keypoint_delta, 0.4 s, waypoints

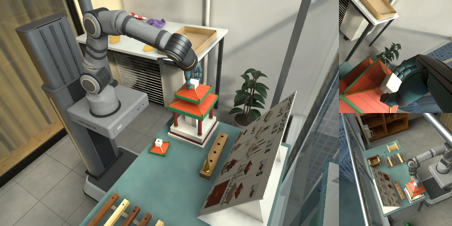R 52 457 690, 2 100 0, 54 -1 84, 41, tips 13 12 105, 18 66 105, 3 66 105. Camera 708, -5 66 75, 100 8 0

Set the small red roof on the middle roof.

R499489500498501495503501503t500499500i500501500m500501500
